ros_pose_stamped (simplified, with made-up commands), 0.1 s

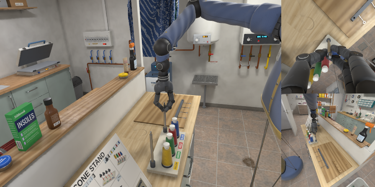R 637 -213 1057, -1 0 -100, -79 -61 1, 0, tips 0 -10 176, 15 16 177, -15 4 175. Base. Camera 376 784 1600, 35 -85 -39, -94 -35 -7
pose: {position: {x: 0.6368, y: -0.2128, z: 1.0569}, orientation: {x: 0.898, y: -0.440, z: -0.004, w: 0.002}}
gripper: {position: 0.0000}
thumb: {thumb_x: 0.0000, thumb_y: -0.0103, thumb_z: 0.1759}
index: {index_x: 0.0152, index_y: 0.0159, index_z: 0.1772}
middle: {middle_x: -0.0152, middle_y: 0.0040, middle_z: 0.1751}
base: {forward: 0.0000, left: 0.0000, turn_left: 0.000}

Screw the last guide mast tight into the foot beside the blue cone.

pose: {position: {x: 0.6380, y: -0.2127, z: 1.0573}, orientation: {x: 0.784, y: -0.620, z: -0.001, w: 0.001}}
thumb: {thumb_x: 0.0000, thumb_y: -0.0004, thumb_z: 0.1717}
index: {index_x: 0.0152, index_y: 0.0077, index_z: 0.1745}
middle: {middle_x: -0.0152, middle_y: 0.0020, middle_z: 0.1741}
base: {forward: -0.0001, left: 0.0000, turn_left: 0.000}
